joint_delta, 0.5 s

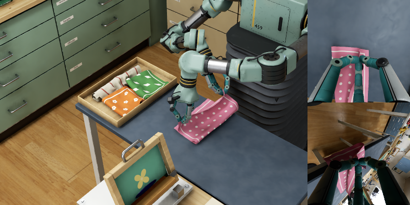R joints 28 36 -38 142 -146 91 164, 353 -30 46, 22 73 -64, 37 55 75, 0, tips 0 -8 144, 7 3 144, -5 2 142. L joints 92 2 -98 75 -131 98 -15, 579 -44 50, 24 5 -97, 49 -87 8, 0, tips 0 9 145, 5 -3 142, -5 -4 143. Torso joints 302. Base. Camera 1591 826 1324, -53 -53 -66, -68 73 -5

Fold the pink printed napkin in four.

R425527547491533437483500t500511494i485492490m511495493 L480463489462480504553500t500488493i488507492m512507492 B500500500
